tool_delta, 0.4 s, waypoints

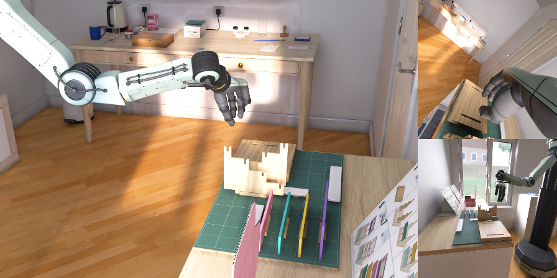R 66 576 1408, 21 97 13, 40 -21 89, 22, tips 20 35 148, 31 77 150, 8 77 150, -13 48 80. Base. Camera 793, -1 42 91, 100 2 0

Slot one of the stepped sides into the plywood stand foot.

R469450493501498508501t500500500i500500500m500500500r500500500 B500500540
